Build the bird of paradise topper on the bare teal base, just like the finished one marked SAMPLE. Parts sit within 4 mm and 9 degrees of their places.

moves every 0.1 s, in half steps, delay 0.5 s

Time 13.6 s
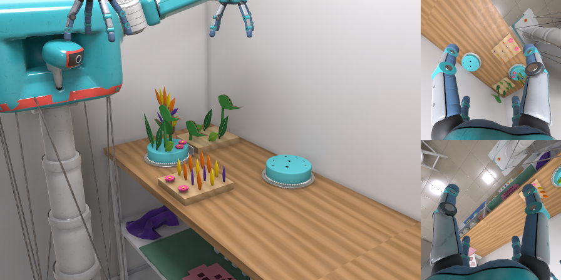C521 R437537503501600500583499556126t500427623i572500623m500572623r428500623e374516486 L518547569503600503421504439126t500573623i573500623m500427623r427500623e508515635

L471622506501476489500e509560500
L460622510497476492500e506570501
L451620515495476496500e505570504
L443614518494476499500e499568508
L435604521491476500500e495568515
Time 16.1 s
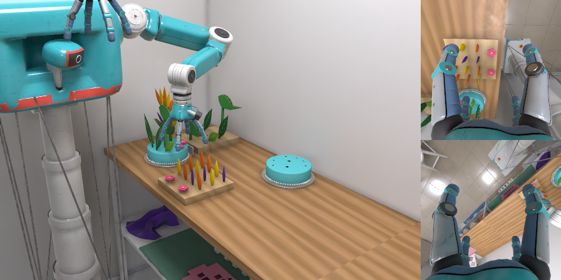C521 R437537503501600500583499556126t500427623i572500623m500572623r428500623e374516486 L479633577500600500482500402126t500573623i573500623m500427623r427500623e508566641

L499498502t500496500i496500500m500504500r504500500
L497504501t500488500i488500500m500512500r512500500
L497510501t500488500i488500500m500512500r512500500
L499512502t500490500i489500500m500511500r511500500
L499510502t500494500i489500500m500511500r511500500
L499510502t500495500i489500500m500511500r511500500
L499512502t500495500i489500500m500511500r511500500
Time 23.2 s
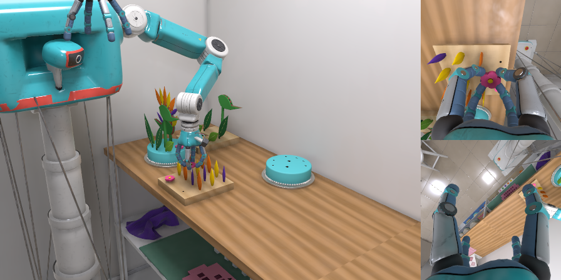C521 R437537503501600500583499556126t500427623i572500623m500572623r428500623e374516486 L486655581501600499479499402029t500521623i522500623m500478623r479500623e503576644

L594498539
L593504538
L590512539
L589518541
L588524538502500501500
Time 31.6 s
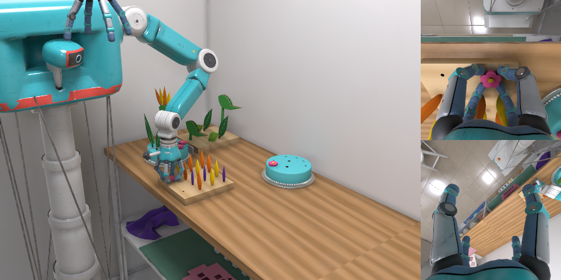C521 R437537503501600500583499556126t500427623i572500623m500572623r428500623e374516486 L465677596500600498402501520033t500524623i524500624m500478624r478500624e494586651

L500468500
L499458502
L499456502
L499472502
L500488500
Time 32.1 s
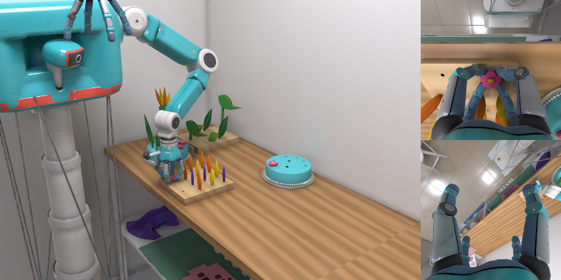C521 R437537503501600500583499556126t500427623i572500623m500572623r428500623e374516486 L465677596500600499402501520029t500522623i522500623m500479623r480500623e494586651

hold
hold
L499498502
hold
hold
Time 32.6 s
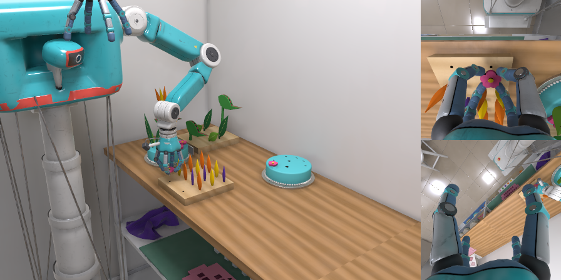C521 R437537503501600500583499556126t500427623i572500623m500572623r428500623e374516486 L465668596500600498402501520029t500522623i522500623m500480623r480500623e496582652

L502470501500498500500
L509442504500490500500
L529438509500470500500
L545450516500450500500
L553466518500440500500
L558480518500436500500
L558486518500434500500
L558488518500434500500
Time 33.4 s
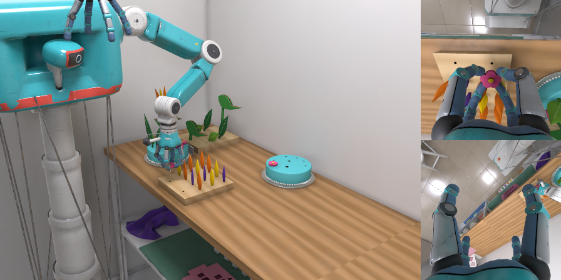C521 R437537503501600500583499556126t500427623i572500623m500572623r428500623e374516486 L466662596500600498402501517029t500522623i522500623m500480623r480500623e498578653

L558488518500436500500
L558486518500436500500
L557488519500436500500
L558490518500436500500
L558490518500436500500
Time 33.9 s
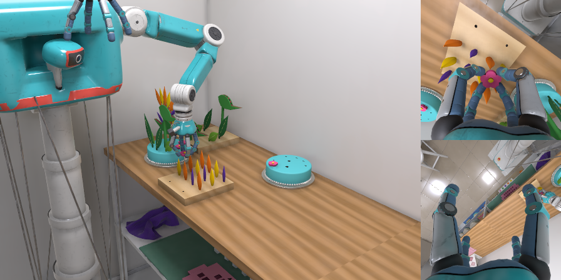C521 R437537503501600500583499556126t500427623i572500623m500572623r428500623e374516486 L480654601501600499407500464029t500522623i522500623m500480623r480500623e500565660

L557492519500436500500
L557496519501436498500e501484503
L556496517501436498500e503486499
L555498519500436500500
L556500517500436500500
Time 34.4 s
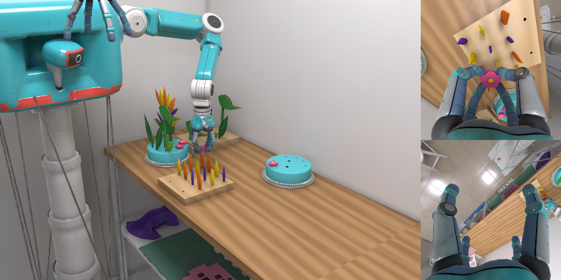C521 R437537503501600500583499556126t500427623i572500623m500572623r428500623e374516486 L496652605500600499444500417029t500522623i522500623m500480623r480500623e500556664

L555502519500436500500
L555504519500436500500
L555506519500436500500
L555508519500436500500
L555510519500436500500
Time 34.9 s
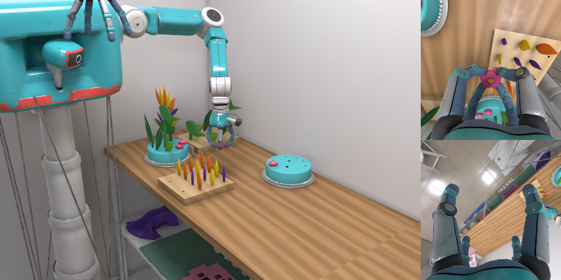C521 R437537503501600500583499556126t500427623i572500623m500572623r428500623e374516486 L511651610501600500502500400029t500522623i522500623m500480623r480500623e500551664

L555512519500436500500
L555514519500438500500
L556516517500438500500
L554516516500436500500
L554516516501436498500r514500494
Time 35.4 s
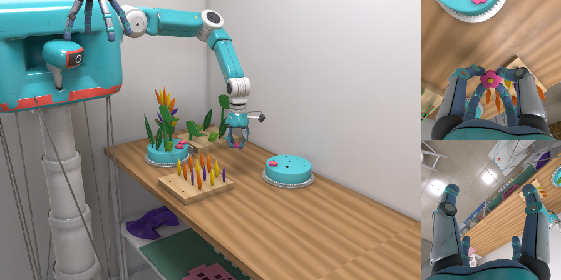C521 R437537503501600500583499556126t500427623i572500623m500572623r428500623e374516486 L527653614500600500559500419029t500522623i522500623m500480623r480500623e500554664

L555516519503436499500
L555518519502436501500
L553518518500436500500
L550516516500440500500
L543512513500450500500
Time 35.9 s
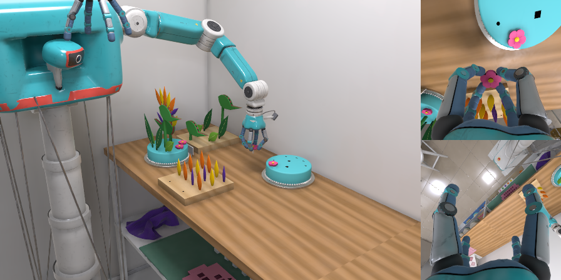C521 R437537503501600500583499556126t500427623i572500623m500572623r428500623e374516486 L543657619500600500594500467029t500522623i522500623m500480623r480500623e500563661

L533508510501462498500
L516504507501480498500
hold
hold
hold
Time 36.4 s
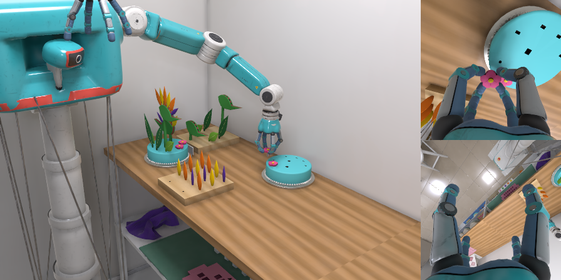C521 R437537503501600500583499556126t500427623i572500623m500572623r428500623e374516486 L558662623500600500597500526029t500522623i522500623m500480623r480500623e502573651

hold
hold
hold
L502500496502500501500
L502506495504500502500
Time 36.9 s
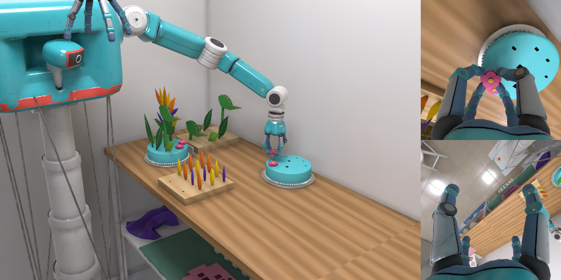C521 R437537503501600500583499556126t500427623i572500623m500572623r428500623e374516486 L563664625501600500591500542029t500522623i522500623m500480623r480500623e502576646

L501512494
L500514496
L499514497
L497516501
L497514503
L497510501
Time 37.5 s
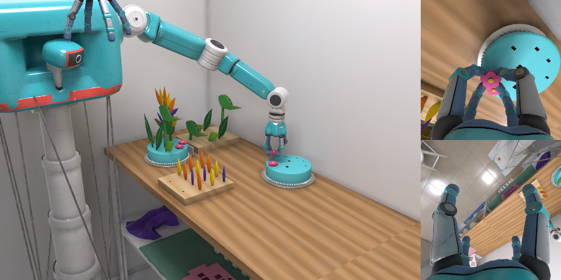C521 R437537503501600500583499556126t500427623i572500623m500572623r428500623e374516486 L563665624500600501591500542029t500522623i522500623m500480623r480500623e503576644

hold
L499500502t500486494i482499492m499519492r515499494
Lt500487494i483499492m499518492r514499494
Lm499518492
Lm499518492
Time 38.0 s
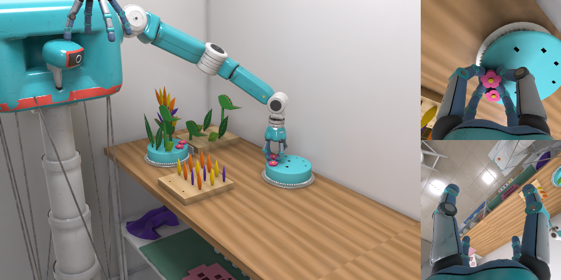C521 R437537503501600500583499556126t500427623i572500623m500572623r428500623e374516486 L563669623500600501591499542029t500522623i522500623m500480623r480500623e502580640

Lm499518492
Lm499518492r514499494
Li484499493m499518492r514499494
Li484499493m499518492r514499494
Li484499493m499518492r514499494
Lt500490496i487499495m499514494r511499496
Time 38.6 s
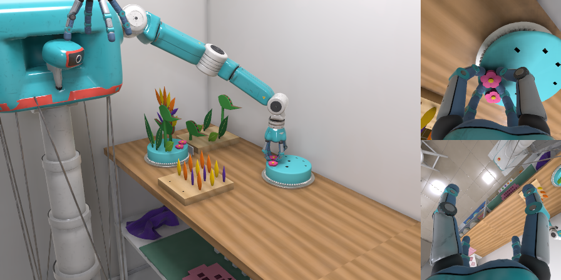C521 R437537503501600500583499556126t500427623i572500623m500572623r428500623e374516486 L563670624500600501591499542029t500522623i522500623m500479623r480500623e502580639

L498500499t500497499i496500499m500505499r504500499
Lt500501500i501500500m500499500r499500500
Lt500502500i502500500m500498500r498500500
Lt500503500i503500500m500497500r497500500
L499500502t500504500i504500500m500496500r496500500
L499496502t500513500i511500500m500485500r485500500
L497484501t500515500m500483499r483500500
L499472502t500510500m500488499r488500500
L501468503t500502500m500496500r496500500
L499472502t500498500m500501500r501500500
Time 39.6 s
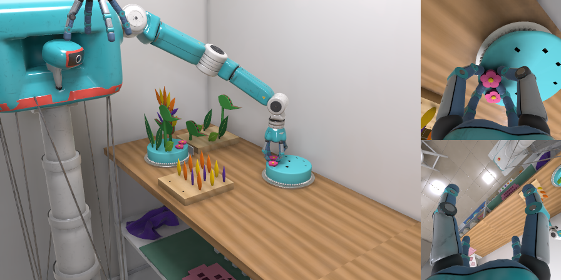C521 R437537503501600500583499556126t500427623i572500623m500572623r428500623e374516486 L563670623500600501591499542034t500525623i525500624m500477624r478500623e502581639

L500482500
L500492500
Lt500499500
hold
hold
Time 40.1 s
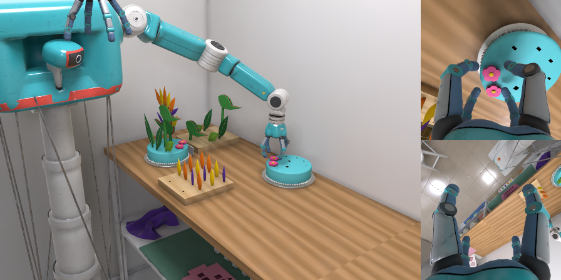C521 R437537503501600500583499556126t500427623i572500623m500572623r428500623e374516486 L563665624500600501591499542062t500538623i535500624m500463623r463500623e503577643

Lt500505502i509500501m500495502r492500501
Lt500516503i524500502m500483503r474500501
Lt500527502i546500494m500471502r455500495
Lt500531498i546500488m500469498r448500484
Lt500521497i533500487r464500485
Lt500511497m500489497r484500491
Li510500493r492500494
Li507500494
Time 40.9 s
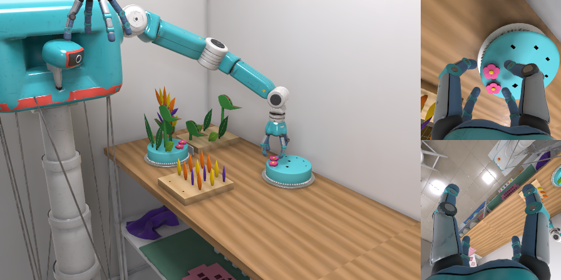C521 R437537503501600500583499556126t500427623i572500623m500572623r428500623e374516486 L563664623500600501591500542070t500542625i544500625m500459625r456500625e503576644

L499494502t500496500m500504500
L499480502t500487500m500512500r499500499
L498466504
L496456505t500490499m500510499
L494452508t500494500m500510500
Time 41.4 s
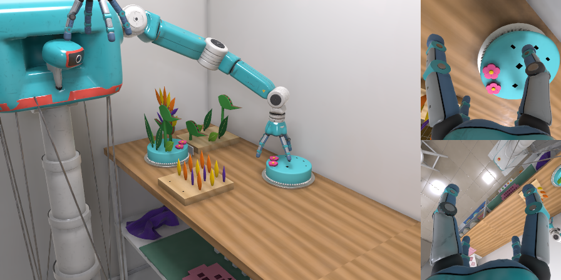C521 R437537503501600500583499556126t500427623i572500623m500572623r428500623e374516486 L563664623500600501591500542126t500572623i591500613m500428623r407500611e503576644

L490446513498500499500t500495500m500511500
L485442518t500495500m500512500
L481444527498498499500t500494500m500511500
L476450533498498499500t500493500m500511500
L472454538496498498500t500492500m500512500
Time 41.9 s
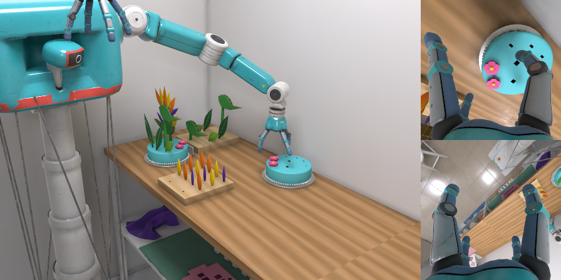C521 R437537503501600500583499556126t500427623i572500623m500572623r428500623e374516486 L563658624500600501591499542106t500559623i593500612m500440623r404500609e503571648

L468458541496498498500t500492500m500512500
L465464543498498499500t500492500m500512500
L463468547498498499500t500491500m500513500
L463470547496496498500t500488500m500513500
L463472547496498498500t500488500m500513500
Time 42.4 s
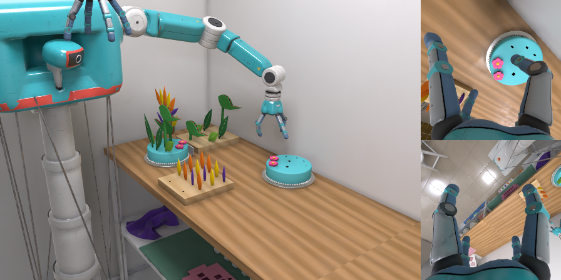C521 R437537503501600500583499556126t500427623i572500623m500572623r428500623e374516486 L558644629501600500590499543081t500551623i593500612m500456623r404500609e502557660

L465474543496498498500t500488500m500513500
L465478539496498498500t500487500m500507500
L463482538t500487500m500506499
L463484543498498499500t500488500
L461484546496498498500t500497498i503500497m500509496r501500501
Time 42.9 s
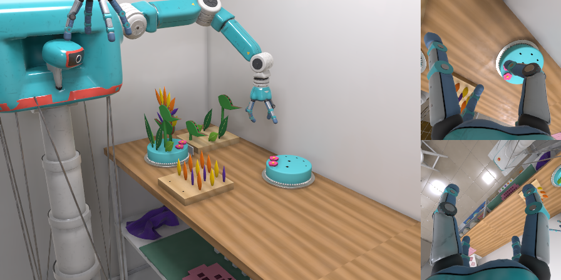C521 R437537503501600500583499556126t500427623i572500623m500572623r428500623e374516486 L548636641502600498589499545050t500537623i593500612m500474624r404500609e498537668

L458486549496498498500t500496500i504500497m500501500r500500499
L455490550496498498500t500495498i503500497m500506498r501500501
L456494548496498500500t500490496i501500499m500511494r504500503
L456498548496498500500t500499499i503500497m500501499r499500500
L458502549498498499500t500502502i502500498m500494503
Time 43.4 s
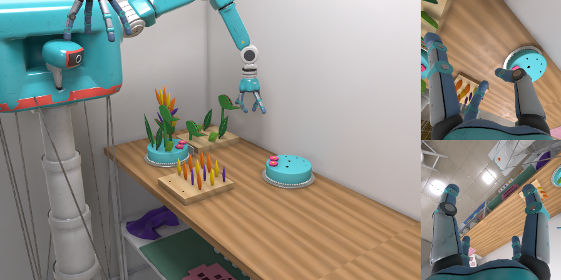C521 R437537503501600500583499556126t500427623i572500623m500572623r428500623e374516486 L538631652503600496589499546019t500517624i593500612m500486623r404500609e499516656

L457506551498498499500t500504503i502500498m500491504
L455510550496498498500
L458512549i502500498m500498501
L461516548498500499500
L461518548499498497500
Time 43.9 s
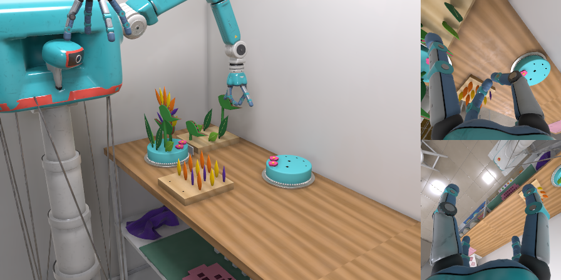C521 R437537503501600500583499556126t500427623i572500623m500572623r428500623e374516486 L527629665505600492587500549000t500509620i592500612m500495619r406500610e496511658

L461522546497498497500i504500497
L461524546
L461526546498498499500
L462528544498498499500i503500497
L463528543496498498500i503500497
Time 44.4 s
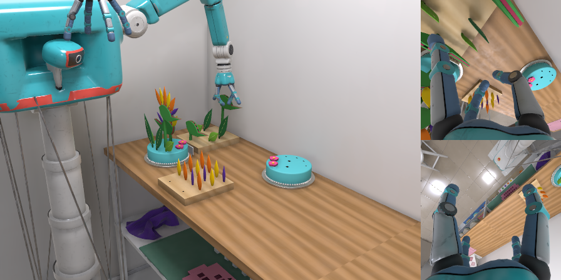C521 R437537503501600500583499556126t500427623i572500623m500572623r428500623e374516486 L516632678506599490586500551013t500513623i590500614m500487623r404500609e494513663

L462528544i503500497
L462530544499498497500
L461530542499498497500e507556510
L461530542498498499500e505560509
L465530539496498498500e499560513
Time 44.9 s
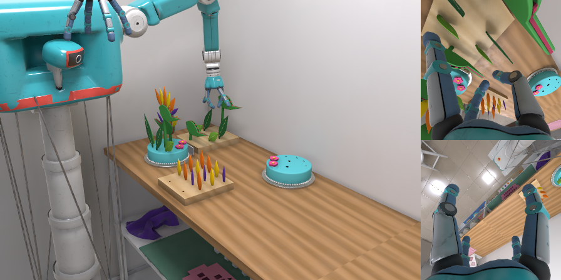C521 R437537503501600500583499556126t500427623i572500623m500572623r428500623e374516486 L506639690508599488585500552013t500513623i593500611m500487623r404500609e495521667

L462530544e492558518
L468530536499498497500
L475530526
L484528517498498499500
L491528511
